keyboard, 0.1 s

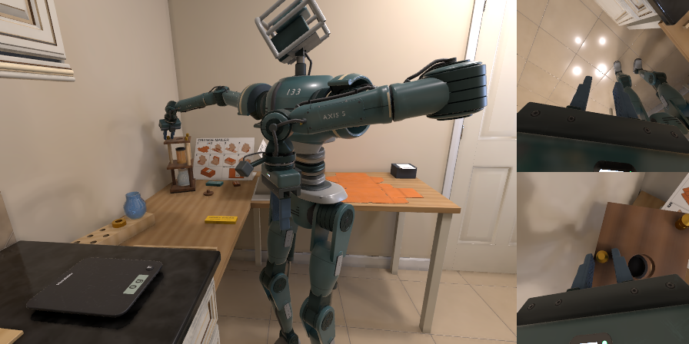R -539 212 1552, -35 81 47, 80 0 60, 31. L 40 265 534, 1 100 0, -30 0 96, 37. Base. Camera 536, -1 28 96, 100 3 0

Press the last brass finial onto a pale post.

R> r9
